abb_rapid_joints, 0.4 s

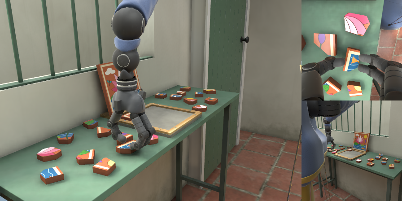R joints 102 18 -126 98 -57 7 31, 763 -50 824, 0 0 -100, -74 68 0, 33, tips 0 -28 159, 15 27 160, -15 27 160. Torso joints 713. Base. Camera 753 712 1189, -7 -96 -28, -100 8 -2
MoveAbsJ [102.1,18.3,-125.8,97.9,-56.7,6.7,30.7], vmax, fine, tool0;
g_MoveTo 33.2;
Set_thumb [0.0,-28.4,158.6];
Set_index [15.2,27.2,160.0];
Set_middle [-15.2,27.3,160.4];
Set_torso [712.7];
Set_base [0.0,0.0,0.0];

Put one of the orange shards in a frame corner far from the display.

MoveAbsJ [104.3,25.0,-124.0,105.9,-59.2,4.9,42.7], vmax, fine, tool0;
g_MoveTo 18.2;
Set_thumb [0.0,-21.3,155.3];
Set_index [15.2,21.5,157.9];
Set_middle [-15.2,20.6,158.1];
Set_base [0.0,0.1,0.0];
